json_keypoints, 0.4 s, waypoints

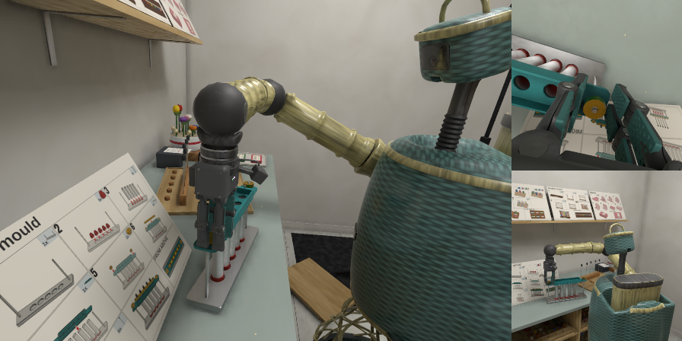R 478 339 176, 0 1 -100, -9 100 1, 35. Base. Camera 282 745 474, 28 -89 -35, -94 -33 8
{"arm": {"points": [477.6, 337.4, 295.6, 480.4, 311.0, 175.4, 475.5, 366.1, 175.9]}, "base": [0.0, 0.0, 0.000]}

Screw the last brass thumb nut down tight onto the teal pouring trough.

{"arm": {"points": [479.0, 345.0, 295.1, 471.4, 324.8, 175.0, 486.9, 366.1, 175.2]}, "base": [0.0, 0.1, 0.000]}
